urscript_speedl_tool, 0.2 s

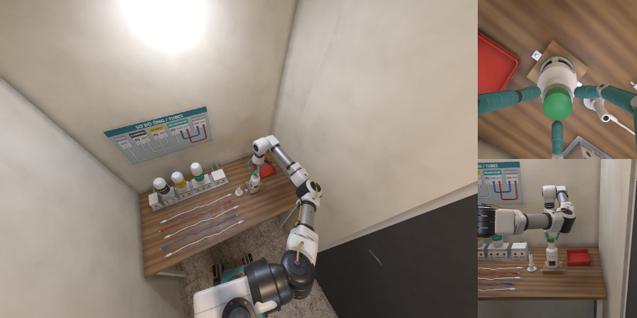R 124 984 636, -1 100 0, -86 0 -51, 48, tips 0 -31 199, 26 16 199, -27 15 199. Base. Camera 1211, 0 79 61, 100 0 0

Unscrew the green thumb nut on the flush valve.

speedl(in_tool([0.003, 0.000, 0.003, 0.00, -0.01, 1.50]), a=5)
rq_move(193)
set_thumb([0.000, 0.025, 0.000])
set_index([-0.017, -0.013, 0.000])
set_middle([0.025, -0.016, 0.000])
set_base([0.000, 0.000, 0.00])
